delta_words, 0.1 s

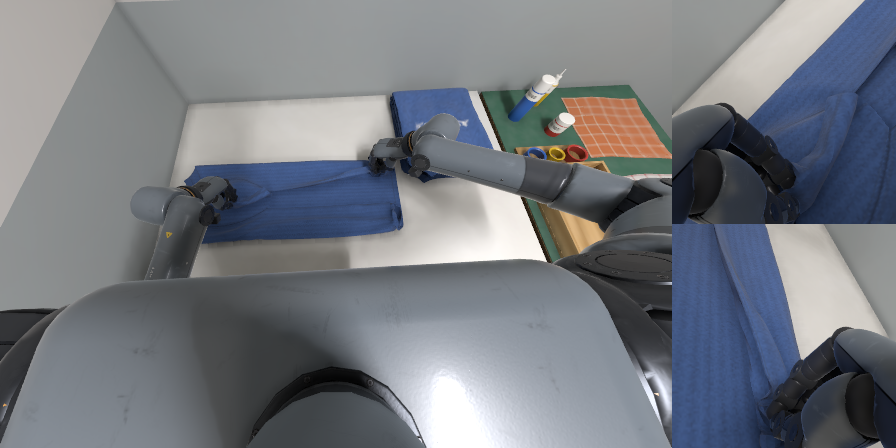R 138 597 415, 0 100 -1, -85 1 53, 0, tips 18 49 120, 24 56 124, 6 58 124, -13 52 121. L -311 590 294, 0 100 1, -16 1 -99, 0, tips 16 -43 122, 24 -58 125, 6 -57 124, -13 -53 121. Base. Head -3 69. Camera 631, 0 93 36, 100 0 0

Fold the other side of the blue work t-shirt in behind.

R right 1 down 1 near 1t499489503i500501501m500501500r499507500 L down 1 near 1t500505501i500500499m500498501r499493500 B500500500
